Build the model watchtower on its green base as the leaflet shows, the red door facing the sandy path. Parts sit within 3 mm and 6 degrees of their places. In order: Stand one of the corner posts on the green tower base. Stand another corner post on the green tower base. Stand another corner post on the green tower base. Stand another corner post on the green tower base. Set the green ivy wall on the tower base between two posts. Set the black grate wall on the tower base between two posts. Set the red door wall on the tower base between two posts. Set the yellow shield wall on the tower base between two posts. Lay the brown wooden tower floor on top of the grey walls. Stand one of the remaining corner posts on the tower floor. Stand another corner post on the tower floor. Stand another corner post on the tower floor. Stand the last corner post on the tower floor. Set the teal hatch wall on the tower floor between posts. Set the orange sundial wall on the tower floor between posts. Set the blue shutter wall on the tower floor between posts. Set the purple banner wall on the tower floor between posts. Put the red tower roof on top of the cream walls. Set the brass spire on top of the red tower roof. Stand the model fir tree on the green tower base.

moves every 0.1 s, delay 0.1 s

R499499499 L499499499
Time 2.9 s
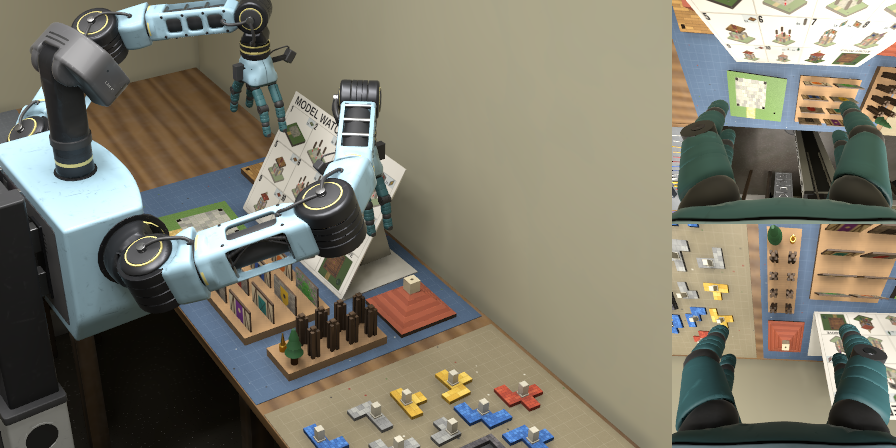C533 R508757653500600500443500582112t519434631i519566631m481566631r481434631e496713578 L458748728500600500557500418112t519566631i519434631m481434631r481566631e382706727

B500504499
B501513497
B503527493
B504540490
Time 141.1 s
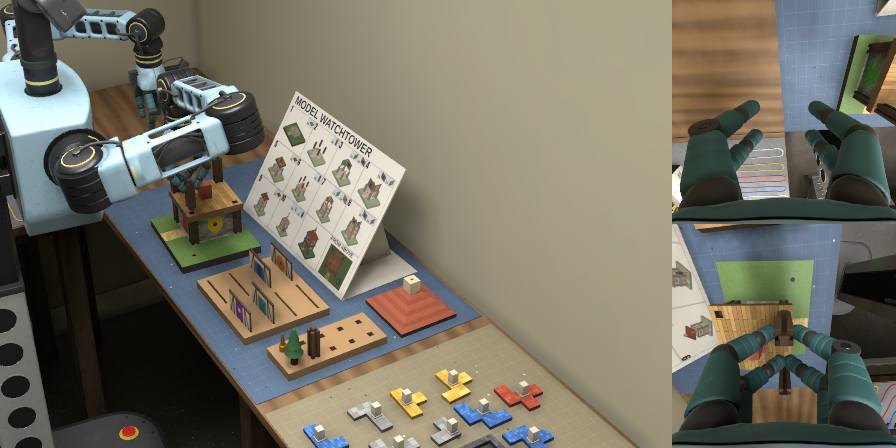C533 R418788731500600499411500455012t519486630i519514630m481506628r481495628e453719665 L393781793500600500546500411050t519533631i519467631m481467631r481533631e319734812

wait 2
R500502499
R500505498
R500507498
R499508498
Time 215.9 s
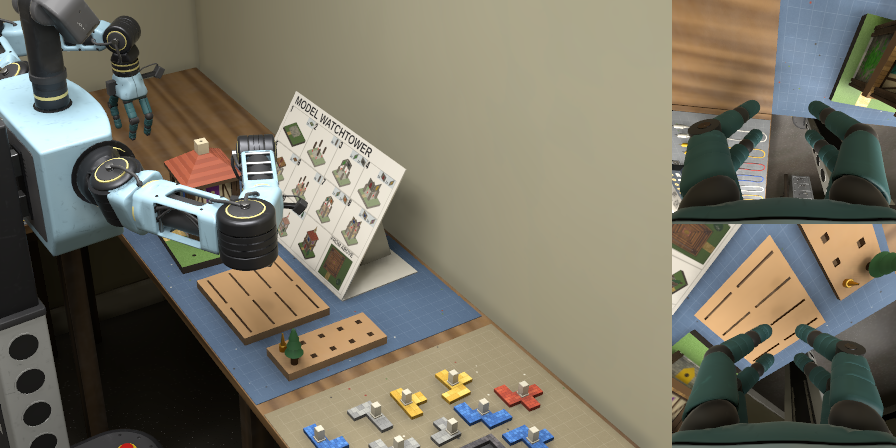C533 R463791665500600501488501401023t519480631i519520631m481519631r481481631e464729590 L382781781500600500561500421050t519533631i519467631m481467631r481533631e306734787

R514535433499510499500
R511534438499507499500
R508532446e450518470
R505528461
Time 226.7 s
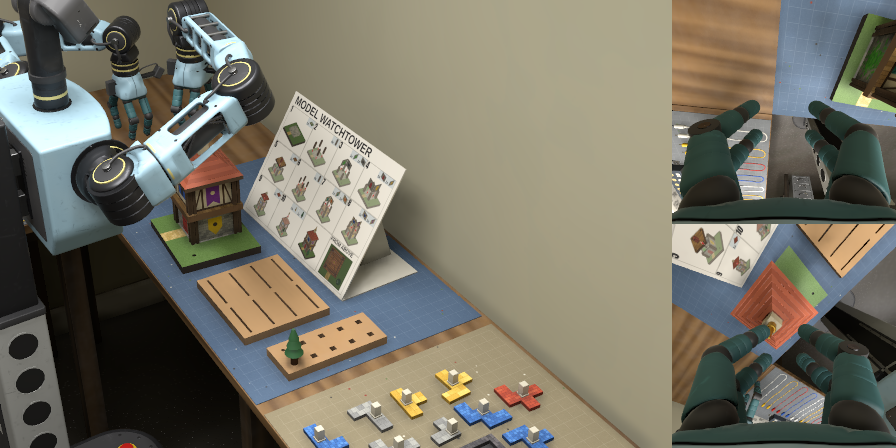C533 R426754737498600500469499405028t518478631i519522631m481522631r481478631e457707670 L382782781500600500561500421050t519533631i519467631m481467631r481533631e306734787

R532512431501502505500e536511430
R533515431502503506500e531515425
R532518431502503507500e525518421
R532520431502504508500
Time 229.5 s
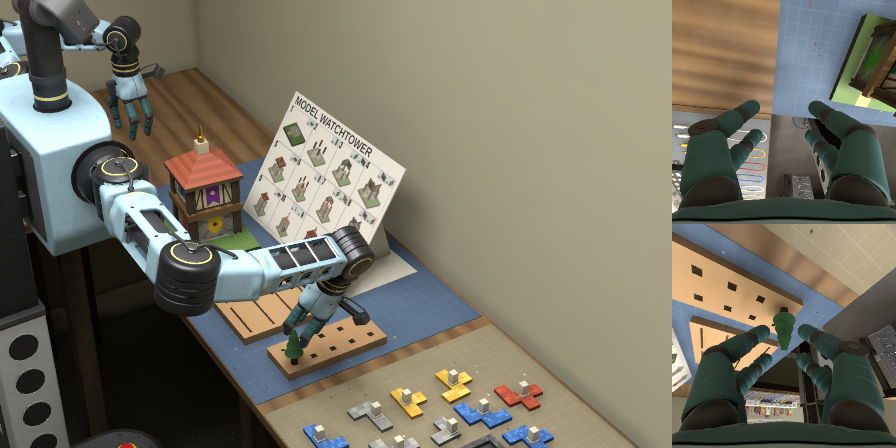C533 R484802624463591521452500412028t518478631i519522631m481522631r481478631e442735571 L382781781500600500561500421050t519533631i519467631m481467631r481533631e306734787

hold
hold
hold
hold
R499500501
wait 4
R498508500
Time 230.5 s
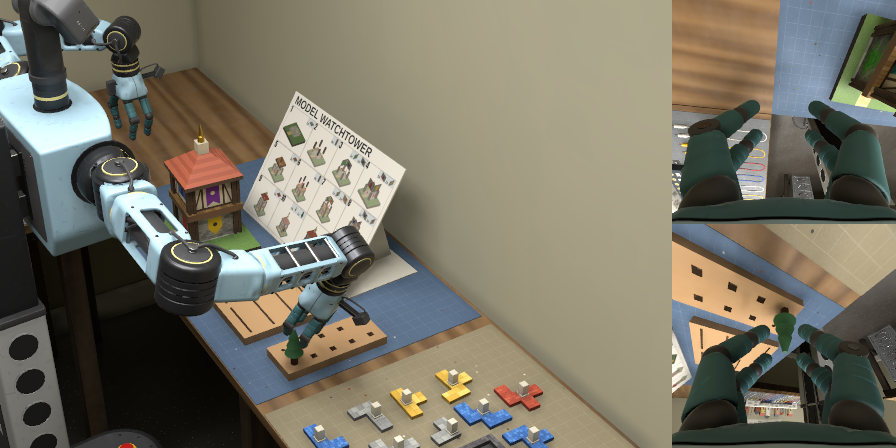C533 R484802625463591520452500412028t518478631i519522631m481522631r481478631e443735571 L382781781500600500561500421050t519533631i519467631m481467631r481533631e306734787

R498517500
R498524500
R499526500t500505500i500494500m500495500r500506500
R499520500
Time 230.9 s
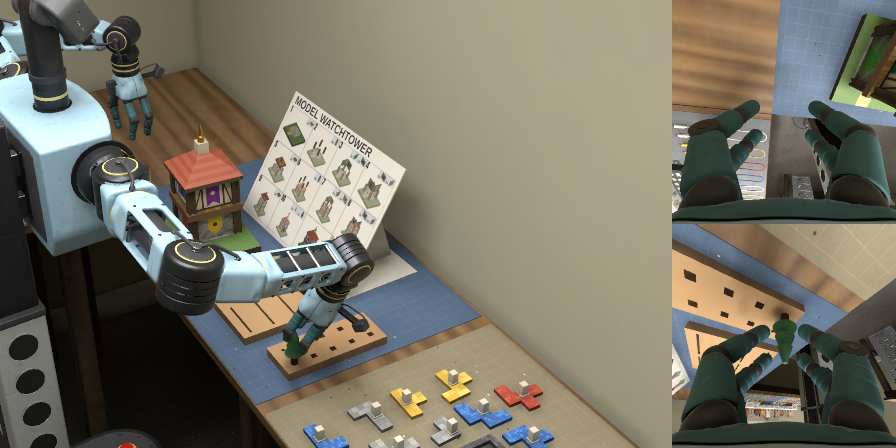C533 R483807625463591520452500412028t518478631i519522631m481522631r481478631e443735571 L382781781500600500561500421050t519533631i519467631m481467631r481533631e306734787

R499513500t500505500i500494500m500495500
Rt500505500i500494500m500495500r500506500
Rt500505500i500495500m500495500
Rt500501499i500498499m500498499r500502499
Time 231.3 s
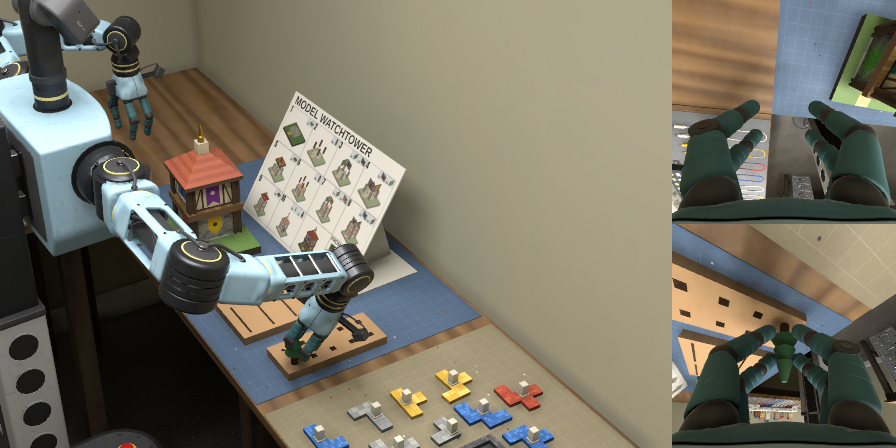C533 R483811625463591520452500412014t518485631i519515631m481517631r481484632e445736572 L382781781500600500561500421050t519533631i519467631m481467631r481533631e306734787

Rt500503498i500494497m500493497r500507497
Rt500507496i500488494m500486494r500514493
R499500499t500511495i500482491m500479491r500521490
Rt500510496i500485492m500478490r500522490
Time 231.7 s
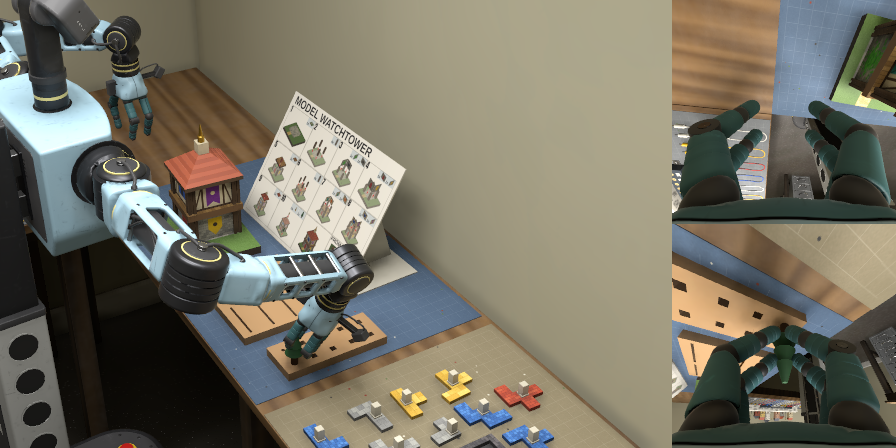C533 R483812625463591520452500412000t518491628i519506628m481516631r481486631e445736572 L382781781500600500561500421050t519533631i519467631m481467631r481533631e306734787

Rt500504498i500493496m500482492r500518492
R499496500t500498501i500503501m500492497r500508497
R499489501t500494502i500507503m500497499r500504499
R494483507r500504499
R487481518t500499501i500501501m500492498r500508498
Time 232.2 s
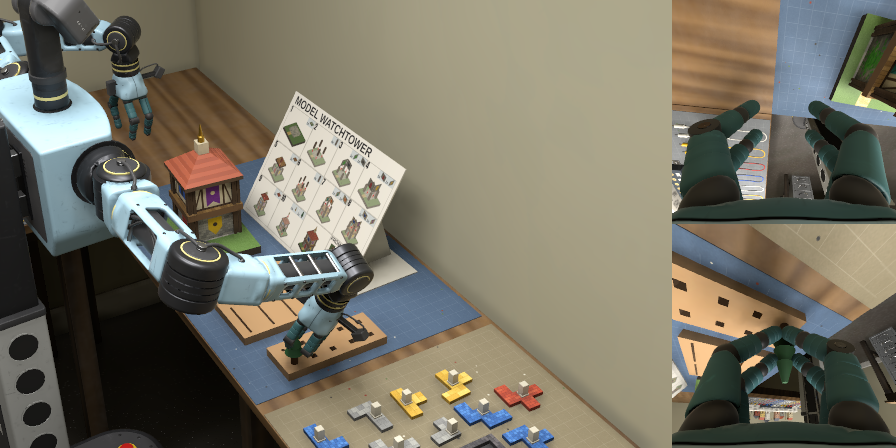C533 R483811625463591520452500412000t518490629i519506628m481516631r481486631e444736572 L382781781500600500561500421050t519533631i519467631m481467631r481533631e306734787

R478482533t500507497i500490495m500484493r500516493
R471485545t500512495i500484492m500478490r500522489
R465487554500501500500
R462490559t500504498i500494497m500482492r500518492
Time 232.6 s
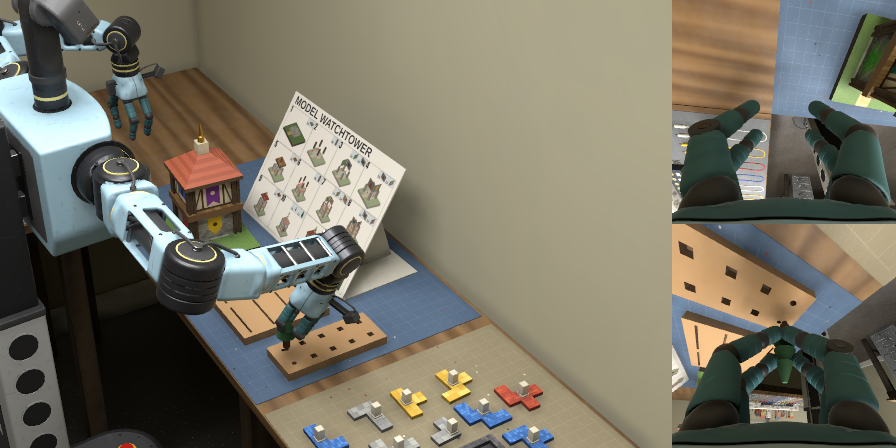C533 R478806632463591520452500412000t518492628i519504627m481515631r481486631e444735571 L382781781500600500561500421050t519533631i519467631m481467631r481533631e306734787

R460492561500502501500t500497501i500503501m500492497r500508497
R459493562501502501500t500494502i500508503m500496499r500503499
R459494561501502501500m500496499
R459495562501502500500t500499501i500502501m500492498r500507498
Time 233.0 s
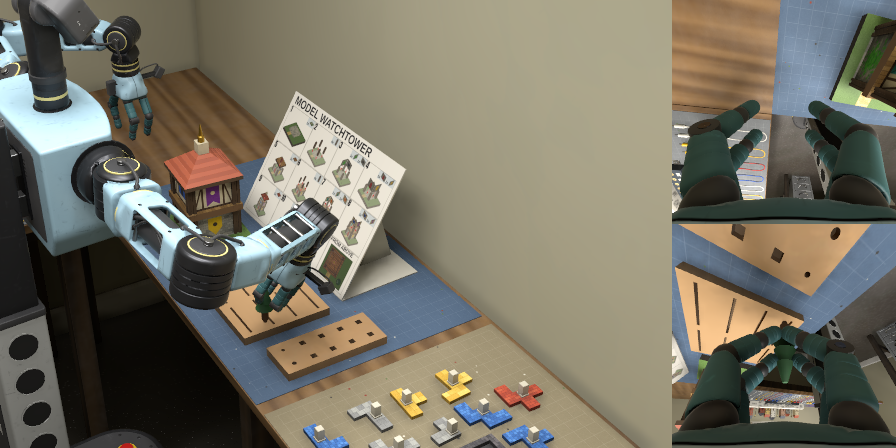C533 R467803650464591520451499413001t518489629i519506628m481516631r481486631e449735575 L382781781500600500561500421050t519533631i519467631m481467631r481533631e306734787

R459496562501502500500t500507497i500490495m500484493r500516493e535501532
R459498562501502500500t500511495i500483491m500478489r500522489e538500538
R459498562501503501500i500486493m500478490e539499545
R459499562t500504498i500494497m500483492r500518492e539499552
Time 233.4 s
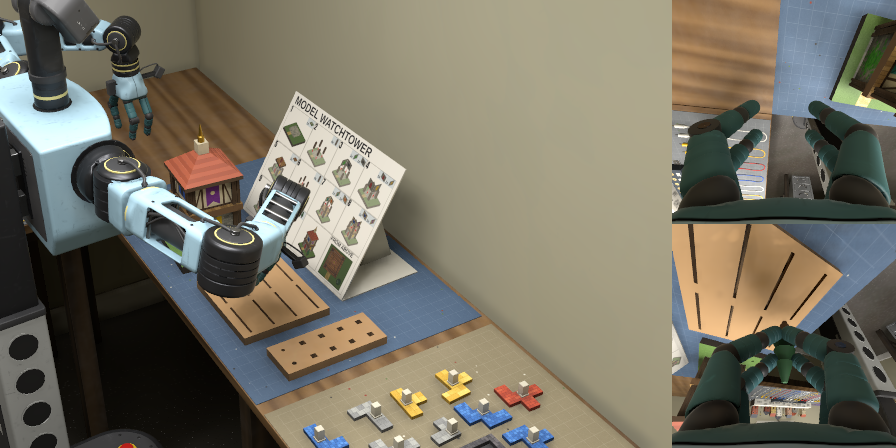C533 R455802669464591521449500414000t518492628i519504626m481515630r481486631e459736584 L382781781500600500561500421050t519533631i519467631m481467631r481533631e306733787

R460500562t500497501i500504502m500492497r500508497e537501557
R460501561501502500500t500494502i500508503m500497499r500504499e534499563
R459502562
R459503562501502500500t500502500i500498499m500488496r500512496
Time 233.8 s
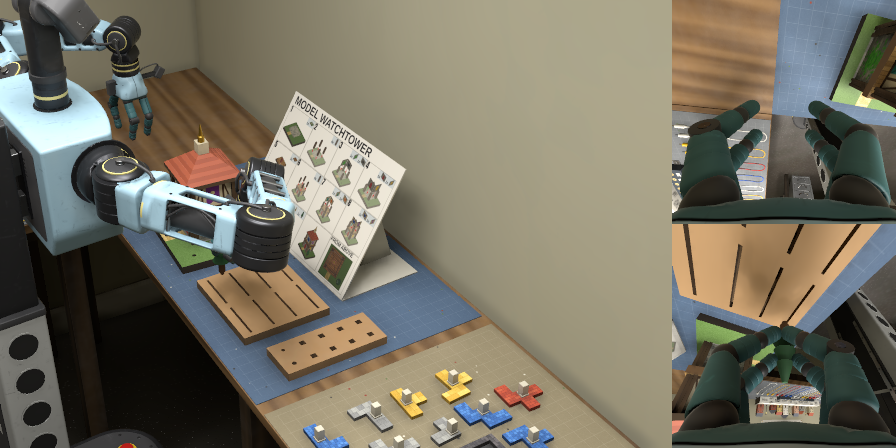C533 R443802687464591521448499415001t518489628i519506627m481516631r481486631e470736601 L382781781500600500561500421050t519533631i519467631m481467631r481533631e306733787

R461505559t501510497i500487494m500480492r500520491
R465507553t501511496i500484493m500478490r500522490
R472510542
R481512528t500500499i500499500m500487495r500513495
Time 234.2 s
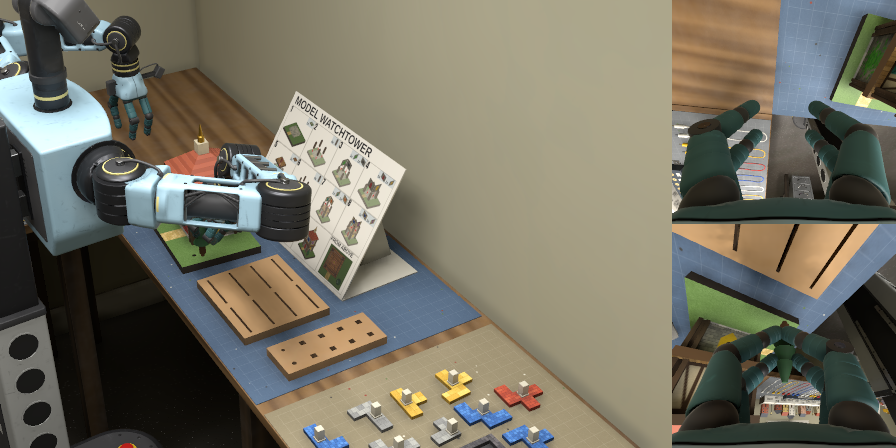C533 R431803705464591522447499415000t519492628i519504626m481515631r481486631e476737623 L382781781500600500561500421050t519533631i519467631m481467631r481533631e306734787

R489512516t500494502i500508503m500497499r500503499
R494509508
Rt500498501i500503501m500493497r500507497
Rt500506497i500492496m500484493r500516493
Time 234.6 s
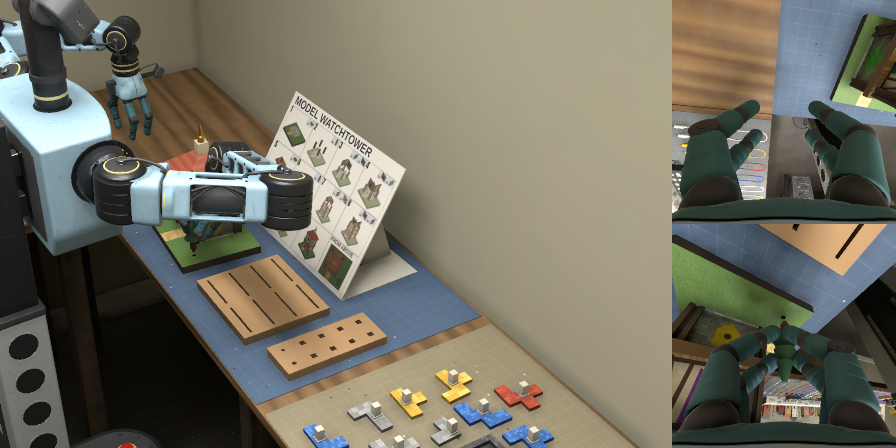C533 R426807712464591522446500416004t519488629i519508628m481516631r481485631e476739632 L382781781500600500561500421050t519533631i519467631m481467631r481533631e306734787

Rt500511495i500484492m500478490r500522489
hold
Rt500504499i500494497m500482493r500518492
Rt500497501i500504501m500492497r500508497
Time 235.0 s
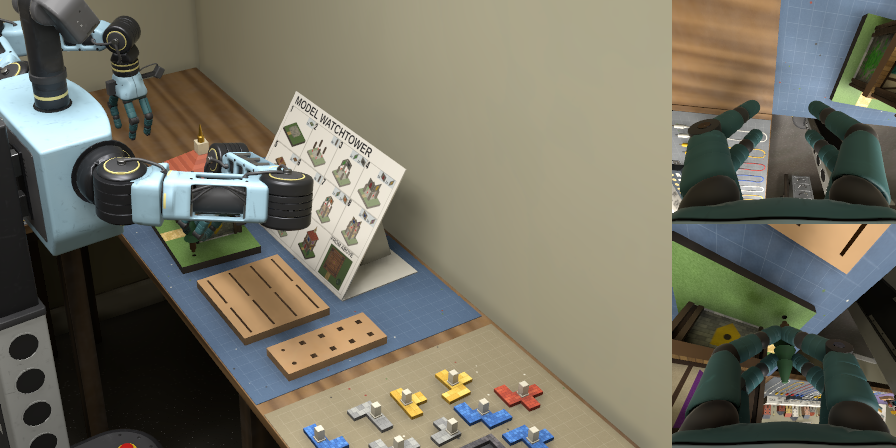C533 R426807713464591523446500416000t519492627i519503626m481515630r481486630e476739633 L382781781500600500561500421050t519533631i519467631m481467631r481533631e306734787

Rt500494502i500508503m500497499r500503499
Rm500496499
Rt500502500i500498500m500488496r500512496
R500500498t500510496i500487494m500480491r500520491
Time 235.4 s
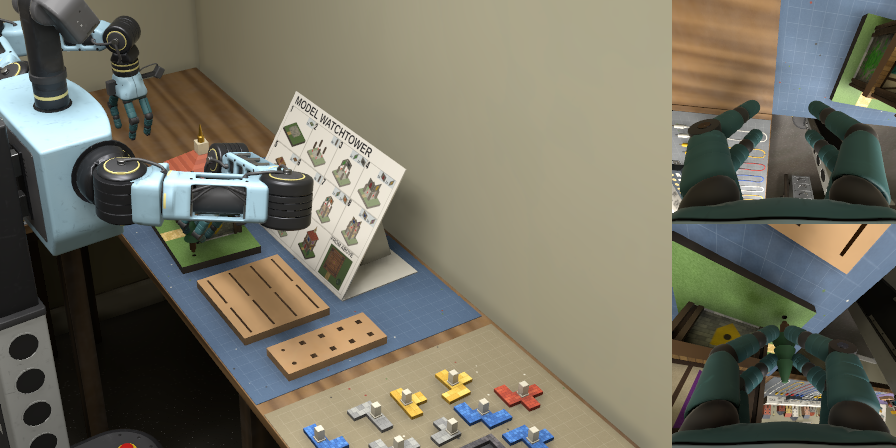C533 R426807713464591523446500416006t519487629i519509628m481516631r481485631e476739633 L382781781500600500561500421050t519533631i519467631m481467631r481533631e306734787

Rt500511495i500484492m500478490r500522489
Rt500508497i500488494
R500500498t499500500i500499499m500487495r500513495
Rt500494503i500508503m500496499r500503499
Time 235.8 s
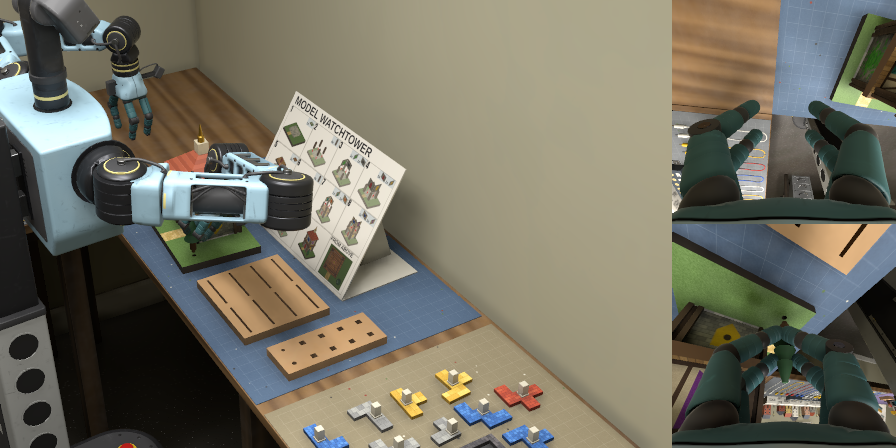C533 R426807713464591523446500416000t519492628i519504626m481515630r481487630e476739632 L382781781500600500561500421050t519533631i519467631m481467631r481533631e306734787

Rt500494502
Rt500498500i500503501m500493497r500507497
Rt500506497i500491496m500484493r500516493
Rt500511495i500484492m500478490r500522489
